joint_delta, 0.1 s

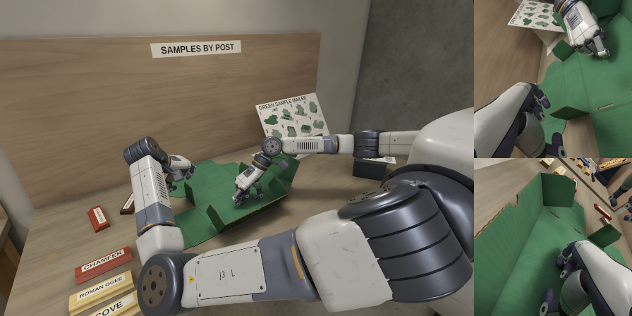R joints 70 11 -78 70 87 -59 -33, 568 92 -2, 1 -1 -100, 8 100 -1, 25, tips 16 19 106, 17 74 106, 6 44 73, -10 41 65, -21 40 59. L joints 48 38 -20 78 75 -78 -59, 662 295 102, 32 -1 -95, -38 91 -14, 29, tips 16 -16 107, 16 -77 107, 6 -44 74, -10 -41 66, -21 -39 59. Torso joints 669. Base. Camera -16 465 508, 78 -45 -43, -52 -86 -5

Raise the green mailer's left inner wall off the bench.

R485494497479504507479503t500499501i499502502m500500499r500500499l500500500 L450556545500565476435499t500500500i500500500m500500500r500500500l500500500 T499 B500500500
